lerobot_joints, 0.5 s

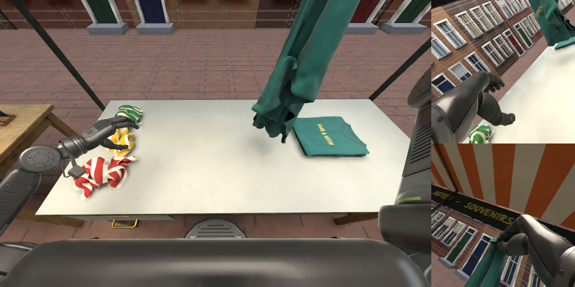R joints 101 35 -15 85 68 -61 8, 469 -233 1680, 79 55 -26, 22 15 96, 0, tips 14 40 125, 21 52 126, 4 54 127, -13 47 122, -27 49 109. L joints -25 57 23 121 97 -34 -37, 403 323 1042, 47 -32 -82, -68 46 -57, 70, tips 15 -4 124, 21 -89 125, 4 -89 125, -12 -90 121, -27 -91 109. Torso joints 382. Base. Head 0 54. Camera 65 1 1464, 59 0 -81, 0 -100 0
{"right_j1.pos": 100.7, "right_j2.pos": 35.2, "right_j3.pos": -15.1, "right_j4.pos": 85.3, "right_j5.pos": 68.3, "right_j6.pos": -61.4, "right_j7.pos": 7.7, "right_grip.pos": 0, "right_thumb_x.pos": 14.1, "right_thumb_y.pos": 39.7, "right_thumb_z.pos": 125.1, "right_index_x.pos": 20.9, "right_index_y.pos": 52.3, "right_index_z.pos": 126.2, "right_middle_x.pos": 3.8, "right_middle_y.pos": 54.0, "right_middle_z.pos": 127.1, "right_ring_x.pos": -12.5, "right_ring_y.pos": 47.2, "right_ring_z.pos": 121.9, "right_little_x.pos": -27.4, "right_little_y.pos": 48.5, "right_little_z.pos": 109.5, "left_j1.pos": -25.2, "left_j2.pos": 57.1, "left_j3.pos": 23.3, "left_j4.pos": 120.7, "left_j5.pos": 97.0, "left_j6.pos": -34.3, "left_j7.pos": -37.1, "left_grip.pos": 73, "left_thumb_x.pos": 15.3, "left_thumb_y.pos": -4.5, "left_thumb_z.pos": 124.0, "left_index_x.pos": 20.9, "left_index_y.pos": -89.4, "left_index_z.pos": 125.0, "left_middle_x.pos": 4.0, "left_middle_y.pos": -89.5, "left_middle_z.pos": 125.5, "left_ring_x.pos": -12.3, "left_ring_y.pos": -89.9, "left_ring_z.pos": 121.3, "left_little_x.pos": -27.1, "left_little_y.pos": -90.5, "left_little_z.pos": 108.7, "t1.pos": 381.8, "forward.pos": 0.0, "left.pos": 0.0, "turn_left.pos": 0.0, "pan.pos": -0.1, "tilt.pos": 54.0}

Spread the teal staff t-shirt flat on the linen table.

{"right_j1.pos": 101.1, "right_j2.pos": 32.2, "right_j3.pos": -17.6, "right_j4.pos": 87.5, "right_j5.pos": 63.6, "right_j6.pos": -60.3, "right_j7.pos": 12.2, "right_grip.pos": 0, "right_thumb_x.pos": 19.5, "right_thumb_y.pos": 74.1, "right_thumb_z.pos": 108.6, "right_index_x.pos": 18.6, "right_index_y.pos": 31.6, "right_index_z.pos": 117.4, "right_middle_x.pos": 4.7, "right_middle_y.pos": 42.3, "right_middle_z.pos": 120.9, "right_ring_x.pos": -12.5, "right_ring_y.pos": 47.1, "right_ring_z.pos": 121.8, "right_little_x.pos": -27.5, "right_little_y.pos": 48.5, "right_little_z.pos": 109.4, "left_j1.pos": -25.2, "left_j2.pos": 57.2, "left_j3.pos": 23.3, "left_j4.pos": 120.7, "left_j5.pos": 97.0, "left_j6.pos": -34.3, "left_j7.pos": -37.0, "left_grip.pos": 73, "left_thumb_x.pos": 15.3, "left_thumb_y.pos": -4.7, "left_thumb_z.pos": 124.1, "left_index_x.pos": 20.5, "left_index_y.pos": -89.2, "left_index_z.pos": 125.5, "left_middle_x.pos": 4.0, "left_middle_y.pos": -89.5, "left_middle_z.pos": 125.4, "left_ring_x.pos": -12.3, "left_ring_y.pos": -90.0, "left_ring_z.pos": 121.3, "left_little_x.pos": -27.1, "left_little_y.pos": -91.6, "left_little_z.pos": 108.4, "t1.pos": 381.9, "forward.pos": -3.2, "left.pos": -34.1, "turn_left.pos": 0.2, "pan.pos": -0.1, "tilt.pos": 54.0}
